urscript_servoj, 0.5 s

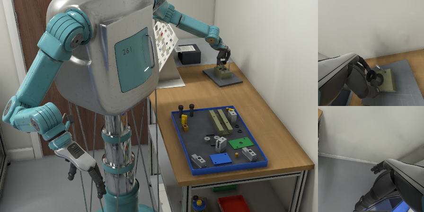R joints -22 29 46 123 53 -83 -15, 287 -482 1093, 0 0 -100, 100 0 0, 96, tips 15 -12 123, 21 106 124, 4 106 125. L joints -38 50 28 70 27 -45 72, 135 752 932, 1 0 -100, -9 -100 0, 17, tips 16 -24 107, 18 -68 108, 7 -45 65. Torso joints 515. Base. Camera 949 -1106 1888, -47 71 -52, 84 55 -1
servoj([-0.3898, 0.5033, 0.7994, 2.1554, 0.9208, -1.4449, -0.2627]) # right
rq_move(0) # right
set_thumb([0.015, -0.012, 0.123]) # right
set_index([0.021, 0.106, 0.124]) # right
set_middle([0.004, 0.106, 0.125]) # right
servoj([-0.6699, 0.8715, 0.4938, 1.2278, 0.4645, -0.7790, 1.2493]) # left
rq_move(210) # left
set_thumb([0.016, -0.024, 0.107]) # left
set_index([0.018, -0.068, 0.108]) # left
set_middle([0.007, -0.045, 0.065]) # left
set_torso([0.515])
set_base([0.000, 0.000, 0.0000])

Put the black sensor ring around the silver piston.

servoj([-0.6386, 0.8645, 0.4696, 1.1976, 0.4510, -0.7623, 1.2475]) # left
rq_move(250) # left
set_thumb([0.017, -0.026, 0.106]) # left
set_index([0.018, -0.064, 0.106]) # left
